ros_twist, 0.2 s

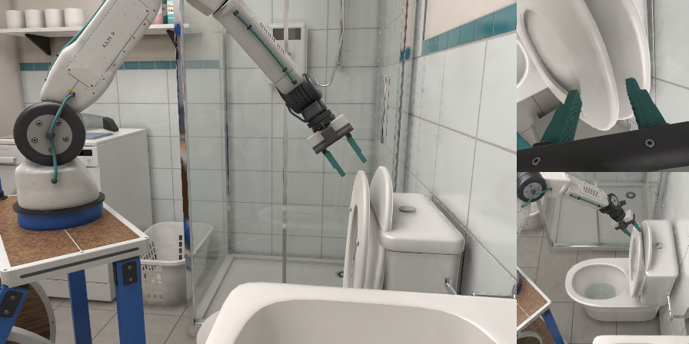R 876 -286 910, 34 -49 -80, 57 -57 59, 52. Camera 76 -977 1117, 58 79 -21, 81 -59 -1

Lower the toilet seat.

twist: {linear: {x: 0.037, y: -0.050, z: -0.070}, angular: {x: 0.00, y: 0.00, z: 0.00}}
gripper: {position: 0.052}
